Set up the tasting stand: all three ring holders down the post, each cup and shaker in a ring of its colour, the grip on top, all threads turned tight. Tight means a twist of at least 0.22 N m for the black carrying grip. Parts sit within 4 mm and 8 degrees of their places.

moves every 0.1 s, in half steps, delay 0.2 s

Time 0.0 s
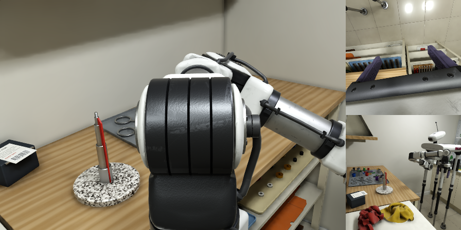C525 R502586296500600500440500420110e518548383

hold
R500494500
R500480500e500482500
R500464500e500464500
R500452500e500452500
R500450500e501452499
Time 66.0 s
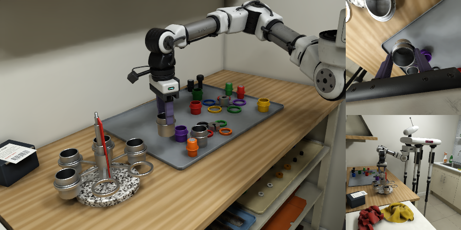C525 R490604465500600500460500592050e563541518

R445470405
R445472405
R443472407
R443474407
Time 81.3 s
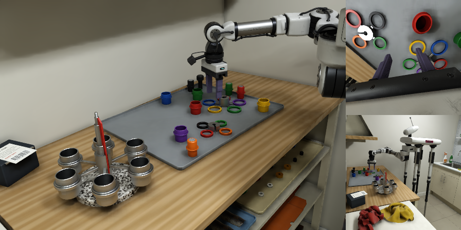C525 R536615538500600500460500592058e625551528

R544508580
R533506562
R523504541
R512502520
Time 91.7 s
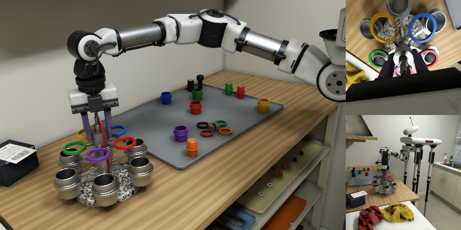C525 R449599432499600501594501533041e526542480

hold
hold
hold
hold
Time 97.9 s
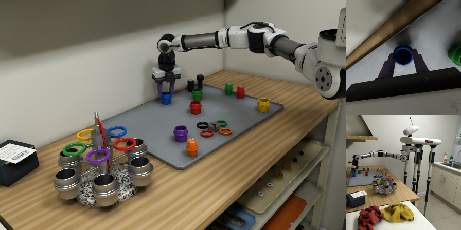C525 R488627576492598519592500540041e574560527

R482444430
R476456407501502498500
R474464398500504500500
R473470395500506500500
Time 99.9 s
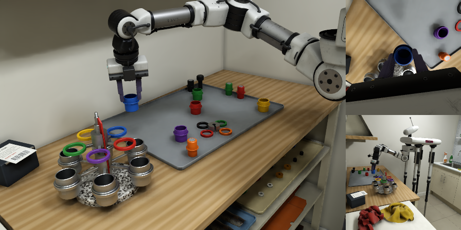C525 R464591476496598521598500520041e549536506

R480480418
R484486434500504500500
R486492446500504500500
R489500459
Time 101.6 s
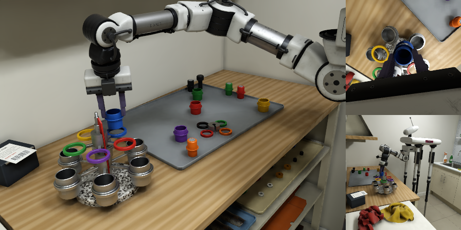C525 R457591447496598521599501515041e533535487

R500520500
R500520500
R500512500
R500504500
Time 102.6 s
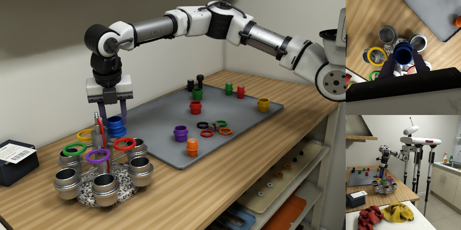C525 R457597447496598520599501515041e532538488

R500502500
hold
hold
hold
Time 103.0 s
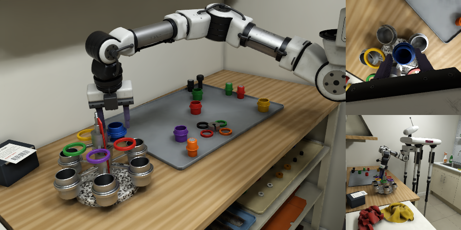C525 R457600447496598520599501515054e532539488

hold
R502478501
R505458509
R517458534500498500500
R530474559500494500500
R540496582500488500500
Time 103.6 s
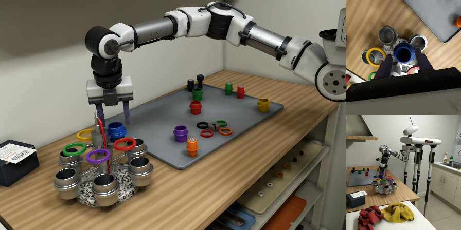C525 R457597447496598520599501515054e533537489

R545512594500484500500
R547520598500482500500
R547520598500482500500
R549522600500484500500e575516564
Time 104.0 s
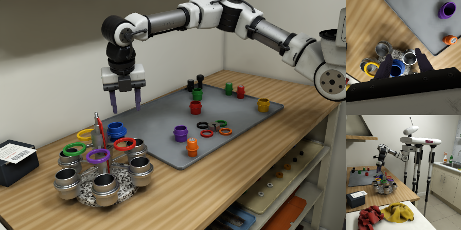C525 R465594463495598520597501523054e544535501

R549522600500484500500
R548522601501482498500
R548522601501482498503
R549522600500482500500
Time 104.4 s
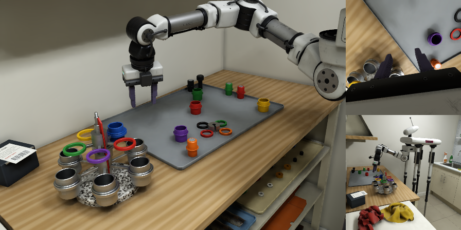C525 R475598484492598519594501535054e560537515

R549522600500482500500
R549522600501482498500
R547522598500484500500
R549522597500484500500
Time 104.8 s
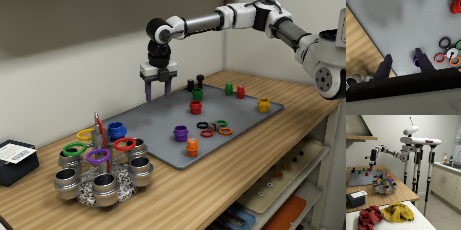C525 R484602502490598518589501546056e577541523

R549522600500482500500
R549522600500482500500
R549522600500484500500
R549520600501484498500
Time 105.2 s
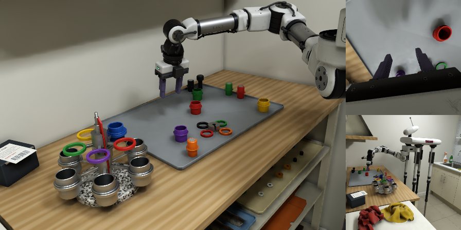C525 R495608526488598516581500558057e592545528

R549518600500482500500
R549516600502482501500
R550516598502482501500
R549514600500482500500
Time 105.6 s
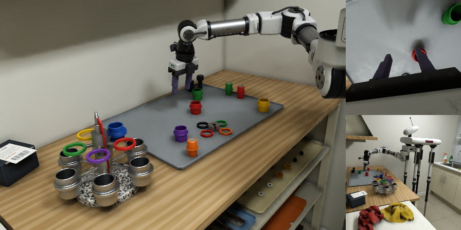C525 R505612547486598515574500568057e603550530

R550514598500484500500
R546512590500486500500
R541510578500488500500
R527506559
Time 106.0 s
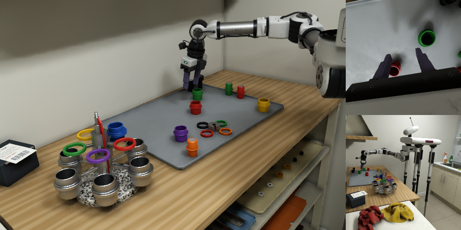C525 R515615567484598513564500577057e610555531

R519504540503496500500
R510502520
hold
R500500500500502500500
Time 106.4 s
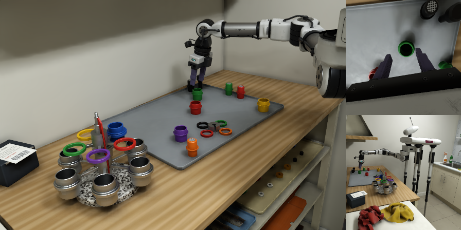C525 R522616581483598512560500580057e612558531

R498500499
hold
hold
hold
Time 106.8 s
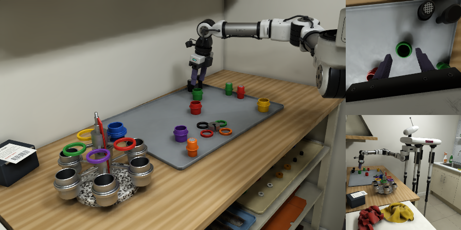C525 R522617581483598513560500580057e612558531

R499516502
R497532500
R497542500
R498538499
R500532500
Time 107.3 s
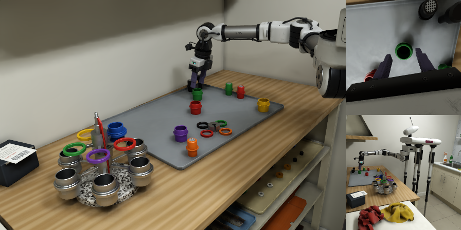C525 R522621581484598513560500580057e611559531

R502524501500500500472
R502514501
R500508500
hold
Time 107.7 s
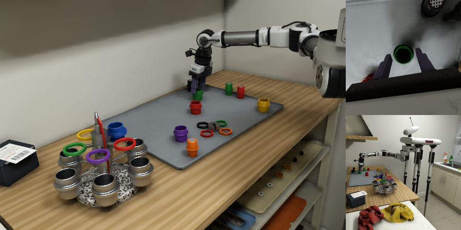C525 R522627582484598512560500580057e611563532

hold
hold
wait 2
R495476496
R489450489
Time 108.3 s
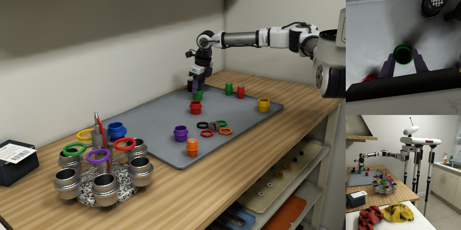C525 R522628581484598513560500580040e611563532

R469440468500496500500
R448450446500494500500
R429460432500492500500
R423470424500490500500
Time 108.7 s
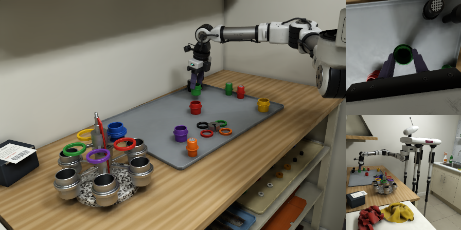C525 R519620579483598512559500581040e610559532

R419474421500490500500
R418474420500490500500e441492497
R418474420500490500500
R419476418500490500500
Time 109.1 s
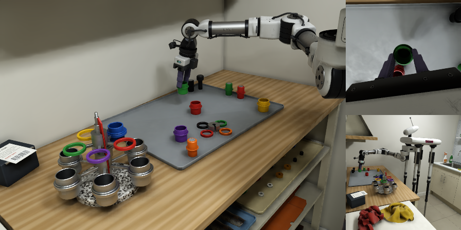C525 R504613563482598512554500584040e601555531

R421476420500490500500
R421474420500490500500
R424474415499492502500
R428474410499492502500
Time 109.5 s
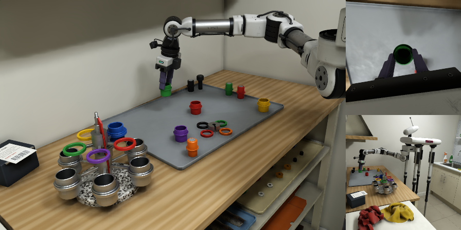C525 R489608548482598510548500588040e587552529

R435474408500490500500
R440474405500490500500
R446474401500490500500
R452474399500490500500
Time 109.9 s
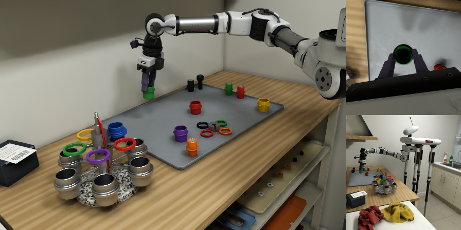C525 R473603530481598509543500590040e573549525

R458474395500490500500
R462476393500490500500
R463476392498490499500
R463474392498490499500
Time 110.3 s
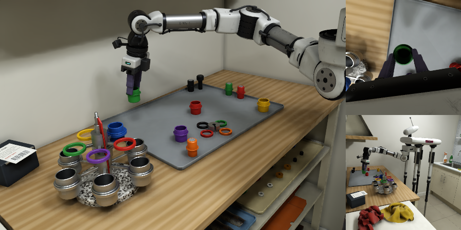C525 R461597507481598508535500594040e562545519

R463474392500490500500
R463474392499490502500
R463476392499490502500
R462476393500490500500
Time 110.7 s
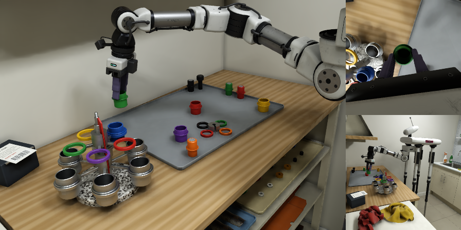C525 R454591484481598506528500596040e550542510

R462476393500490500500
R463474392500490500500
R465476393500490500500
R465478396500492500500
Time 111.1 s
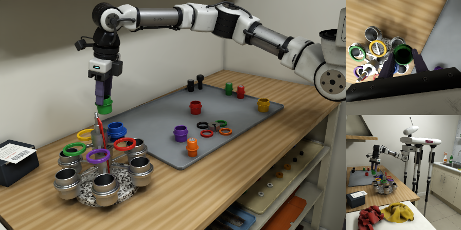C525 R447587464480598505522500597040e538540498

R466486404499492502500
R471494414499492502500
R476506430500494500500
R481514447500496500500
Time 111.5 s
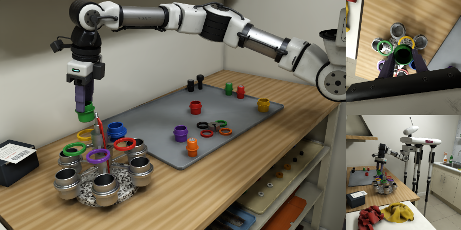C525 R439582442480598503516500599040e528538482

R486522463
R490526477
R494526485
R497524490
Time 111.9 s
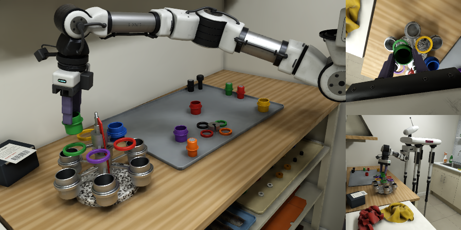C525 R434584428480598502512500599040e523540472

R499518494
R500514500
R500508500
R500504500
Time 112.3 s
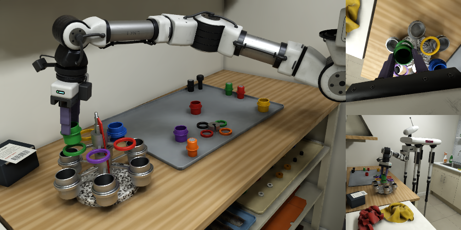C525 R434589425480598502512500599040e522543471

hold
hold
R499506502
R499514502
R499518502
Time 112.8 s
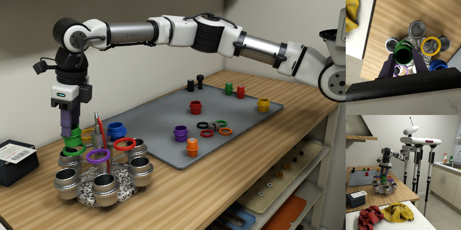C525 R434590425480598502512500599040e522543471

R499518502
R500518500
R500518500
R500512500
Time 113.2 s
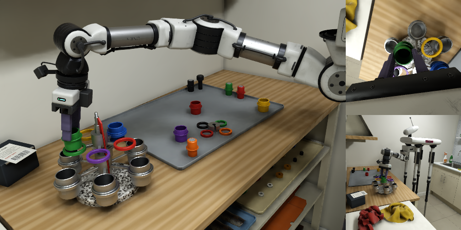C525 R433593426480598502512500599040e522545472

hold
hold
hold
R500512500
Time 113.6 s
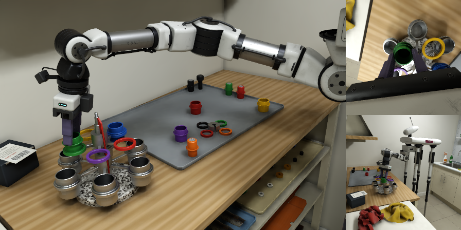C525 R433596426480598502512500599040e522546472

R500526500500500500514
R500524500
R500512500
hold
hold
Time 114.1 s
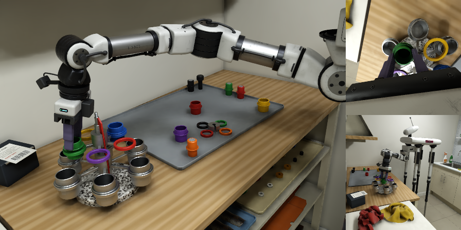C525 R433600425480598502512500599041e521548473

hold
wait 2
R502478504
R504456511
R510456536
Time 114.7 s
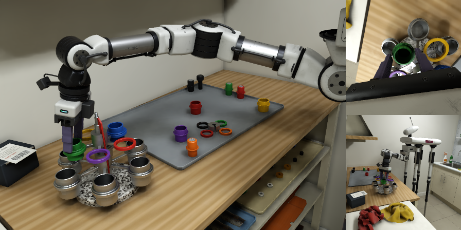C525 R433600426480598502512500599054e521548473

R519472563498500499500
R526494589500500497500
R529508602499500494500
R531516606499500494500
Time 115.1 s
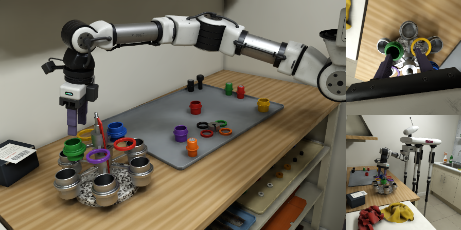C525 R436592435480598502512501599054e524544478

R533518607499500494500
R533518607e545514566
R534518606499500494500e544518560
R538518604499500494500
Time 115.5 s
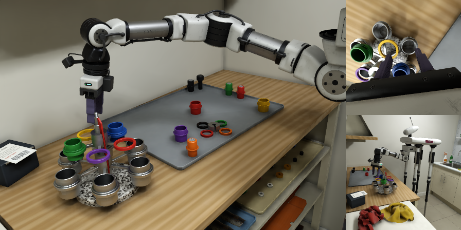C525 R443596457484599501512500599054e533545493

R542520602499500494503
R552522599501500496500
R558522594501500496500
R565522589499500494500
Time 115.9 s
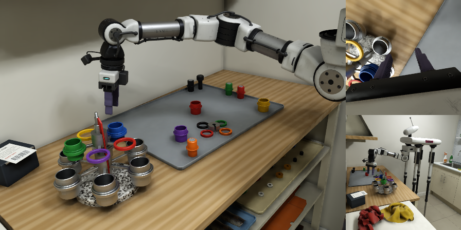C525 R451600479487599501512501599054e543548505

R571524584499500494500
R577526581499500494500
R580528576501500496500
R581526574499500494500
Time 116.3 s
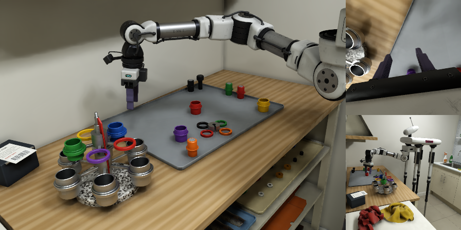C525 R465605497490600501512500599057e557550517

R581526574499500494500
R583524576499500494500
R584524574499500494500
R584522574499500494500
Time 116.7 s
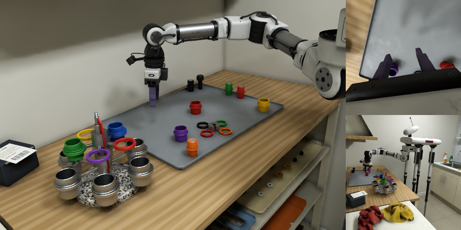C525 R482610513493600501512500599057e573552525

R584520574499500494500
R583516576501500496500
R581512574501500496500
R576510568499500494500
